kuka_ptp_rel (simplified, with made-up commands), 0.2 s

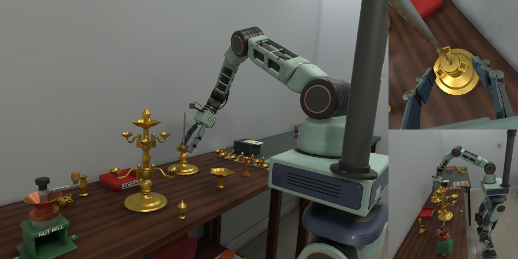R joints 11 56 -20 77 59 64 -125, 639 -94 113, 22 51 -83, 92 -39 1, 77. Torso joints 399. Base. Camera -216 786 413, 67 -72 -18, -73 -68 3

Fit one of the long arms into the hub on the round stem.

PTP_REL {A1 0.10, A2 -0.40, A3 -0.07, A4 0.20, A5 -0.17, A6 0.20, A7 0.01}
